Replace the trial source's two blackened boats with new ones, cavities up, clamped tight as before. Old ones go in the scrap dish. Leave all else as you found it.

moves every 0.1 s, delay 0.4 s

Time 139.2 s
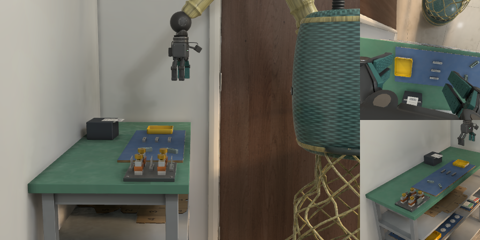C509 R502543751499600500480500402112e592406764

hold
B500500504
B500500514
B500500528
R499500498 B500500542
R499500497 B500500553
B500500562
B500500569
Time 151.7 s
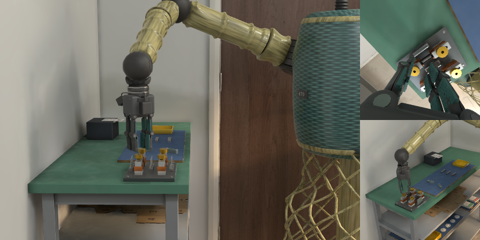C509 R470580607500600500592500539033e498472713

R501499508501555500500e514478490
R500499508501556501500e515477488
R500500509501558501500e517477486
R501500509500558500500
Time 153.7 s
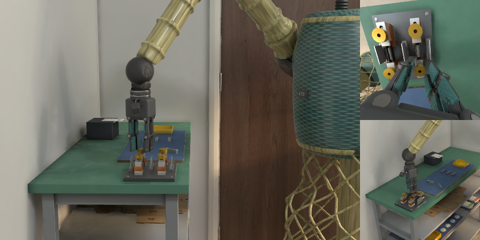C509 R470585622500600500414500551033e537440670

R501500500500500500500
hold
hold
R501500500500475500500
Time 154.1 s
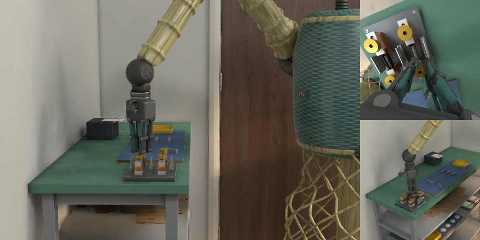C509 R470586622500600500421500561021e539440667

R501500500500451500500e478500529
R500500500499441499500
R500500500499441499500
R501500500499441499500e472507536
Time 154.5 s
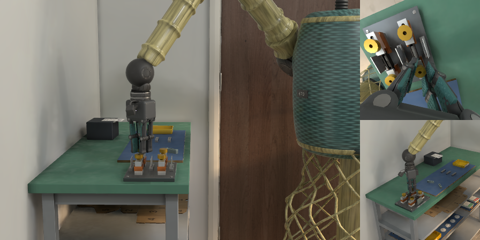C509 R470586622500600500414500551021e537440669

R501500499500441499500
R500500500499441499500e472512537
R500500500499441498500
R500500500500442498500e472517537
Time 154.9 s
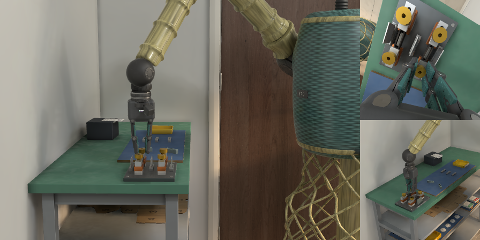C509 R471586622499600501406500467021e527441683

R500500500500442499500
R500500499499441499500e476520532
R500500499499441499500
R500500500499442499500e479523530
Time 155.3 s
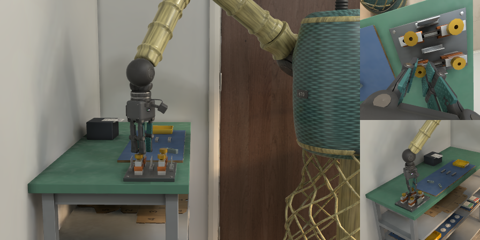C509 R471586622500600501465501406021e516447698

R500500500499442499500
R500500500499442499500e482524526
R500500499499443499500
R500500499499444499500e485523521
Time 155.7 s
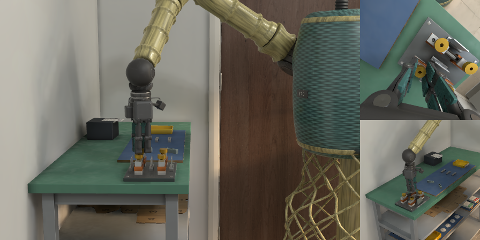C509 R471586622500600501550501413021e508455710

R500500499499445499500
R500500500500445499500e488522517
R500500500500444499500
R500500500500445499500e490521514
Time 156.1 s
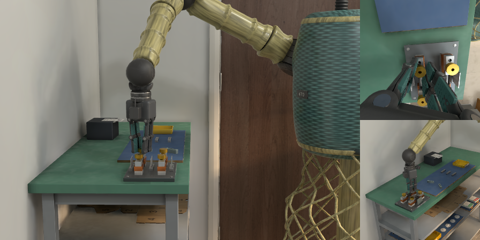C509 R471586622499600501598501480021e501464719

R500500499500446499500
R500500499500446499500e492518511
R500500499500447499500
R500500500500447499500e494517509
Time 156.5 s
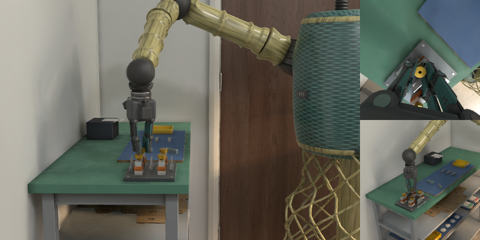C509 R471586622499600500581500558021e497473726

R500500500500447499500
R500500500500447499500e495515508
R500500499499447499500
R500500499499446499504e496513507
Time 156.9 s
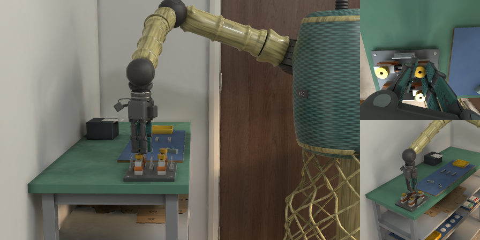C509 R471586622500600500516500599021e494480730

R500500499500446499500e496514506
R500500500500447499500
R500500500499462499500e498508506
hold
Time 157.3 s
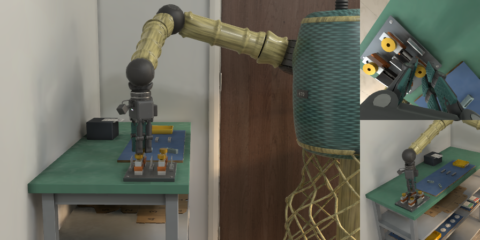C509 R471586622500600500441500580021e492486732

R500500499500497500500
hold
R500500500500500500500
hold
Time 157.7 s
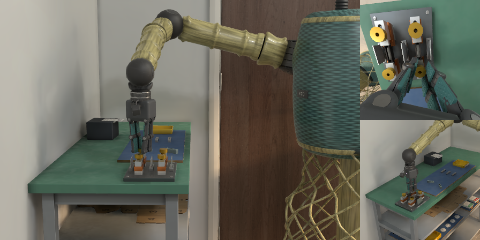C509 R471586622500600500408500539021e491489734

R500500500
hold
hold
R500500500500501500512
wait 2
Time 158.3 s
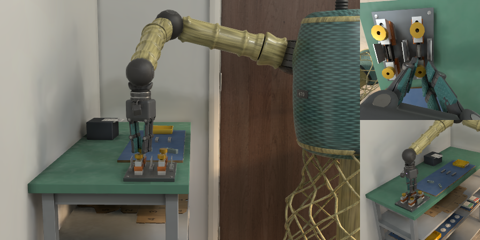C509 R471586622500600500407500538021e491489734

hold
R501500499500512500500
R501500499500533500500e502493496
R501499499500548500500e503490495
R501500500501553500500e503489495
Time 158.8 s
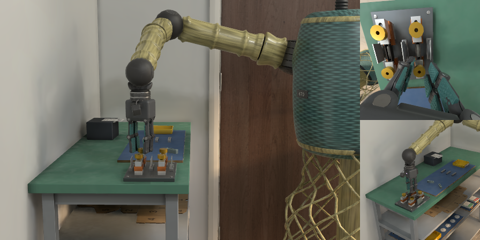C509 R470586622500600500408500539033e491489734

R500499500501553500500
R500499500500553500500e504486494
R501500500500553501500e505486494
R501500500500553501500
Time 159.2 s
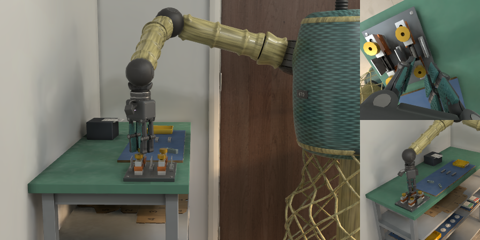C509 R470586622500600500439500579033e492485732

R501500500500554500500e505486492
R500499500501554500500
R500500500501553500500e506485490
R500499499500553500500
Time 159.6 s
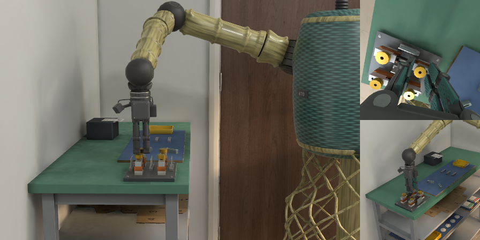C509 R471586622500600500513500599033e494479729

R500499500500555500500e508483489
R500499500501556501500
R501500500501556501500e510481485
R501500499500556500500
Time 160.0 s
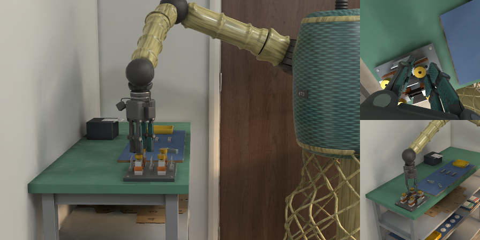C509 R470586622500600500580500560033e497472725

R500500500500556500500e512481484
R500499500501556500500
R501499500501557500500e516479479
R500499499500558501500
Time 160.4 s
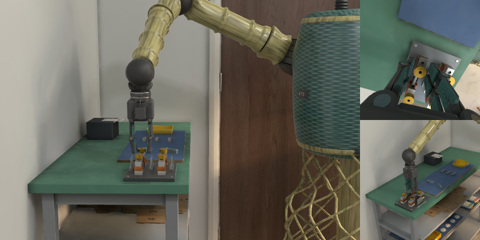C509 R471586622500600500598500482033e501464719

R500500500500558501500e518479475
R500499500501558500500
R501499500501559500500e521482472
R501500500500559500500
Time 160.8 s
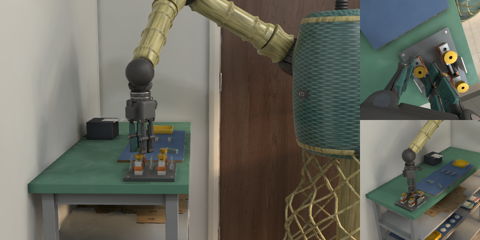C509 R471586622500600500552500414033e508455709

R500499500500558500500
R500499500501558500500e524486468
R500500500501558501500
R500500500501558501500e525490467
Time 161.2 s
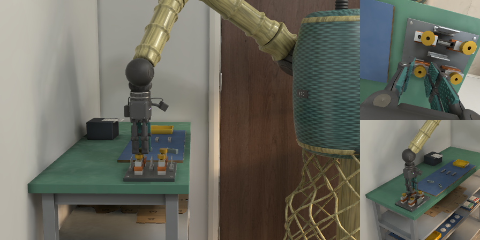C509 R471586622500600500467500406033e517447698

R501499500500558500500
R501500500500559500500
R500500500501558500500e526498466
R500499499501551500485
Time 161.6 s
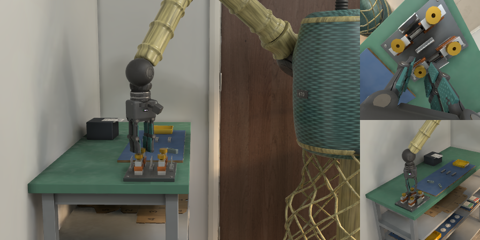C509 R470586622500600500407500464033e527441683

R500500499500529501500
R500500500500509501500
R501500500500501500500
hold
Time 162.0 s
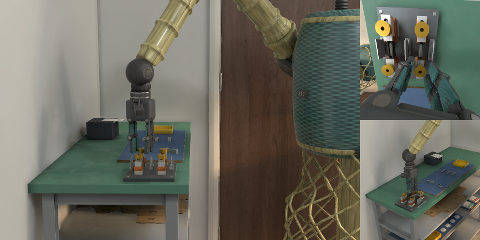C509 R471586622501600500412500547033e537440670

hold
R500500500500475500500e487500517
R500500500500451500500
R500500500500442499500
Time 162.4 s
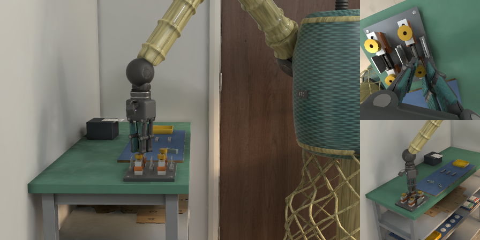C509 R470586622500600500421500562021e539440668

R500500500499441499500e471504537
R500500500499441499500
R500500500499441499500e470510539
R500500500499441499500
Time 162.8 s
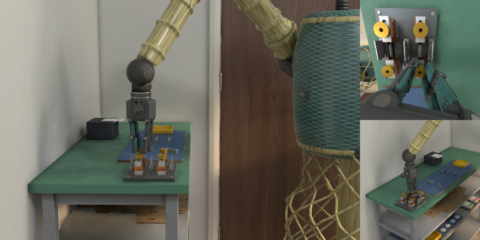C509 R471586622499600501400499510021e533440676

R500500500500441498500
R500500500500441499500e474517535
R500500500499442499500
R500500500499442499500
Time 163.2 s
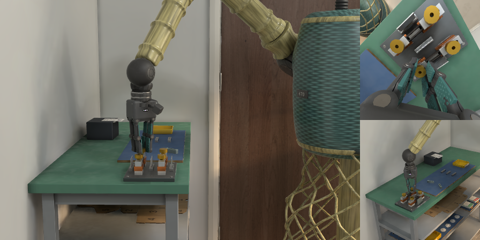C509 R471586622499600500429500430021e521444691

R500500500499441499500e478521530
R500500500499441499500e478523529
R500500500499442499500e480524527
R500500500499443500500
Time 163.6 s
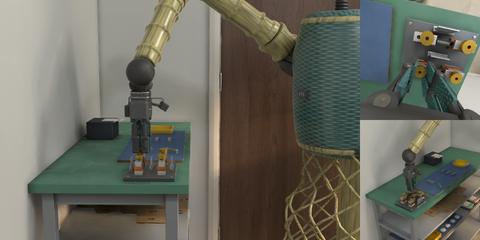C509 R471586622500600500508500400021e512451705

R500500500499443500500e485522521
R500500500500444499500
R500500500500444499500e487523518
R500500500499445499500
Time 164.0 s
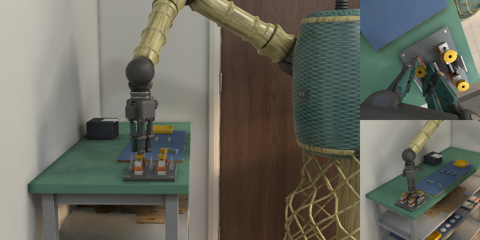C509 R471586622500600500581500442021e504460716

R500500500499445499500e489521516
R500500500499445500500
R500500500500446500500e492518512
R500500500500446500500
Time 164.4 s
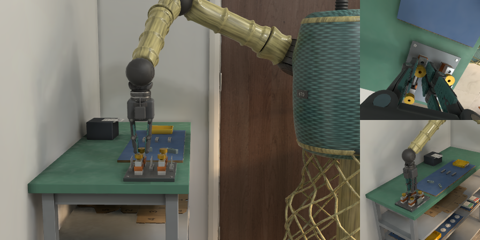C509 R471585622500600500598500521021e499469723

R500500500500447499500e494516509
R500500500500447499500
R500500500500447499500e494517508
R500500500499446499500
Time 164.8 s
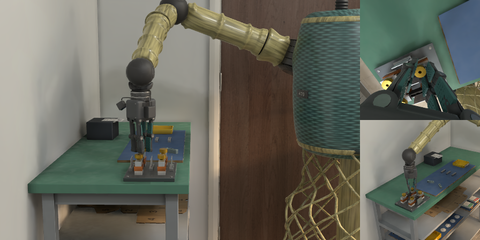C509 R471585622500600500552500585021e495477728

R500500500499446499500e495515507
R500500500500447500500
R500500500500447500500e497511505
R500500500499447500500e497512507
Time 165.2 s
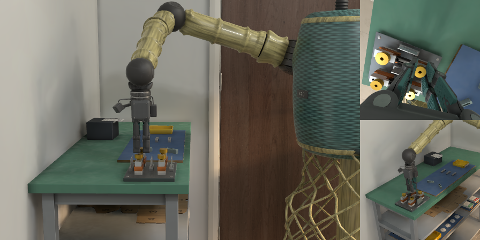C509 R470585622500600500476500597021e493483732

R500500500499463500500
R500500500500484500500
hold
hold
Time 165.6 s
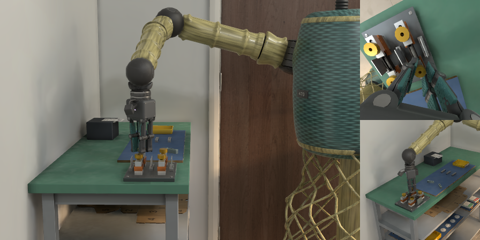C509 R471585622500600500414500551021e491488734

R500500500500500500500
hold
hold
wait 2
R500500500500501500512
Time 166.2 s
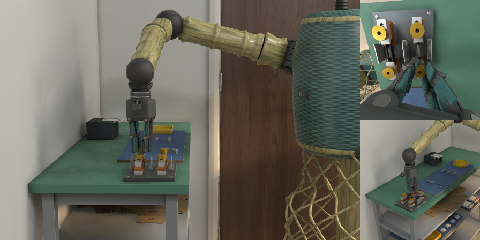C509 R471585622500600500407500538021e491489734

hold
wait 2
R501500499501512500500
R501500499501532500500e502493496
R501500499500546500500
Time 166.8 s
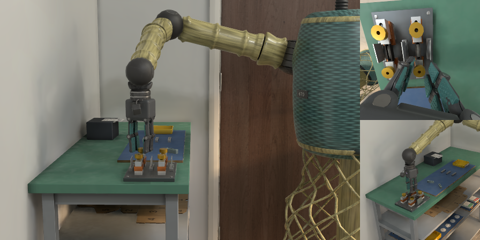C509 R470585622500600500408500538033e491489735

R501500500500551500500e503489496
R501499500500553500500
R501499500500553500500e504487494
R500500500501553501500e504488493
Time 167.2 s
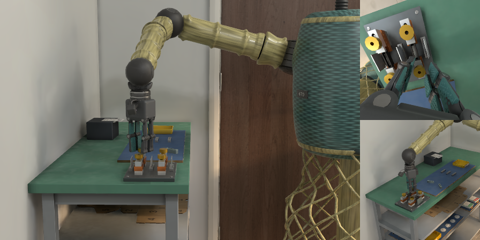C509 R470586622500600500430500571033e492486733

R500500500501554501500
R501500499500554500500e506485492
R501499499500553500500
R500499500500553500500e506485491
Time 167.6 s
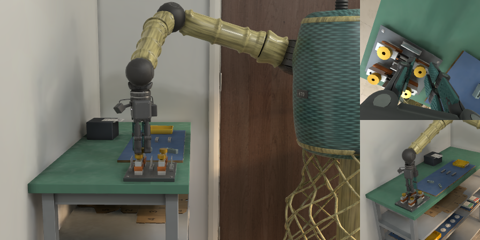C509 R470585622500600500501500600033e494481730

R500499500500554501500
R500500500501555500500e508483488
R500499500501555500500
R500500500500556500500e510481486
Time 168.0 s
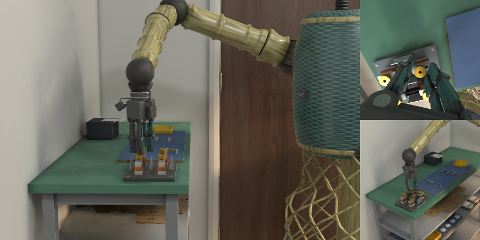C509 R471585622500600500572500569033e496474726

R501500500500556501500e511481485
R501500500501556500500
R500499500501556500500e514479481
R500499499500557500500
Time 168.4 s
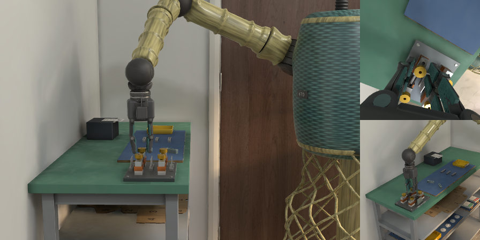C509 R470586622500600500600500494033e500466721

R501499500500558501500e517479477
R501499500501558501500
R500499500501558500500e519480473
R500499499500558500500
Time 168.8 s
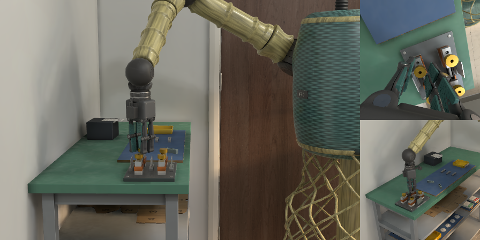C509 R470586622500600500562500422033e506457713

R500500500500559500500e521483471
R500500500501559500500
R500499500501558500500e524487469
R500499500501558501500
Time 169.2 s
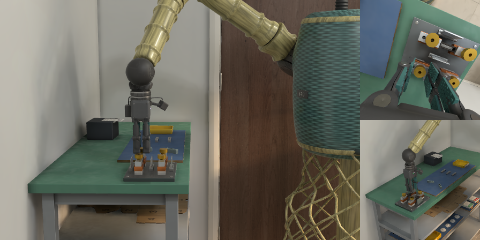C509 R471586622500600500480500402033e514448701

R501500500500559501500e525490468
R501499500500558501500
R500500500501558500500
R500500500501558500500e525498467
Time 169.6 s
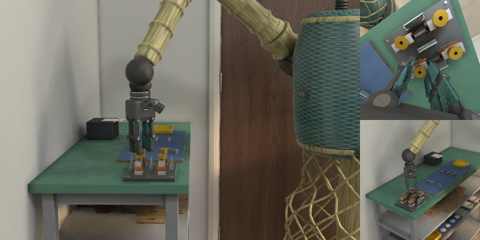C509 R470586622500600500412500452033e524442687

R501500499500553500485
R500500500500532500500
hold
hold
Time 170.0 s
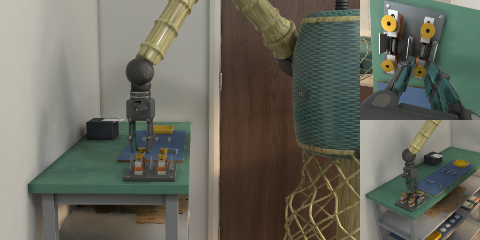C509 R470586622500600500407500537033e535440673

hold
hold
R500499500500476500500
R501499500500451500500e479499528
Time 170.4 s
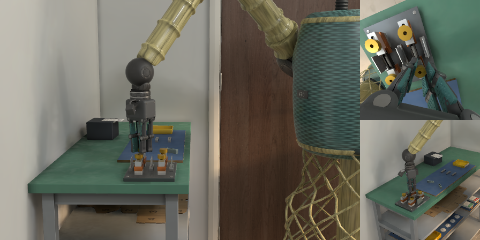C509 R470586622500600500421500561022e538440668

R500499500499441500500
R500499500499441499500e472504537
R500499500499442499500
R500499500499442499500e472509537
R500499500499442499500
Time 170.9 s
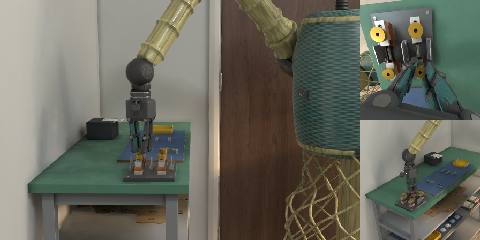C509 R471586622500600501402499520022e532440677

R500499500499441499500e473515536
R500499500500441499500
R500499500500442499500e475519533
R500499500499442499500
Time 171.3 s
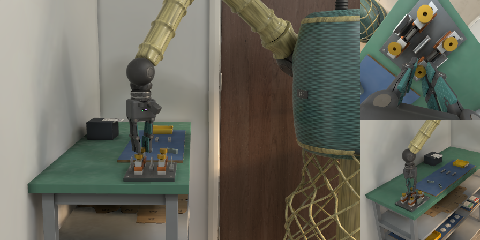C509 R471585622499600501422500438022e521444691

R500500500499441499500e477521531
R500500500499441499500
R501500500500442499500e481523526
R501500500500443500500
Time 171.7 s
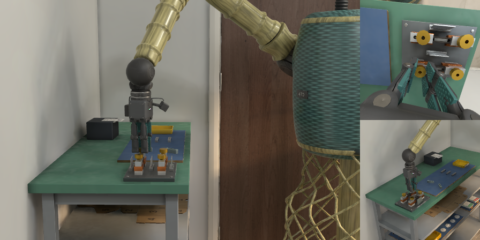C509 R470585622500600501497501400022e511451705

R500500500499444499500e485522521
R500500500499444499500
R500500500499444499500e487522518
R500500500500445500500e488522517
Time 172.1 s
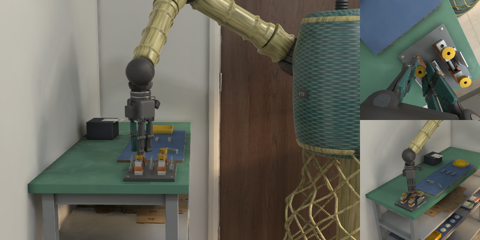C509 R471585622500600501575501434021e504460716

R500500500500446500500
R500500500500447499500
R500500500500447499500e492518512
R500500500500447499500
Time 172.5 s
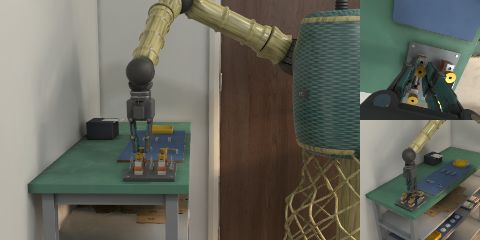C509 R471585622500600500599500511021e498469723

R500500500499447499500e493518511
R500500500499446499500
R500500500500446500500e494517508
R500500500500447500500
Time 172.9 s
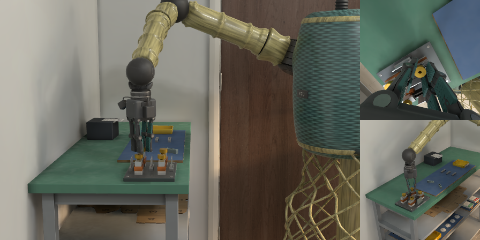C509 R471585622500600501562500578021e495476728

R500500500500447499500
R500500500500447499500e496513506
R500500500500447500500
R500500500499446500500e497512507
